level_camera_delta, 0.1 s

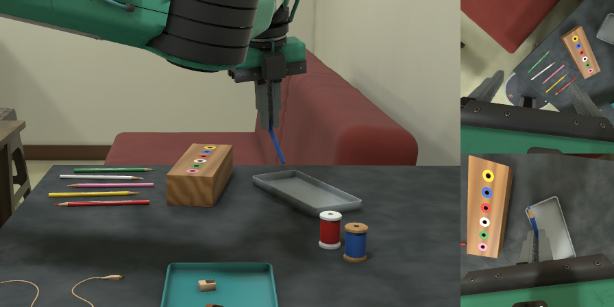R 61 239 1165, 7 99 15, 96 -10 26, 6. L -162 69 1315, 0 100 0, 60 0 -80, 110. Camera 355, 0 24 97, 100 0 0

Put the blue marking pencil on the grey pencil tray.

R515515491483496497494 L500500500500500500500
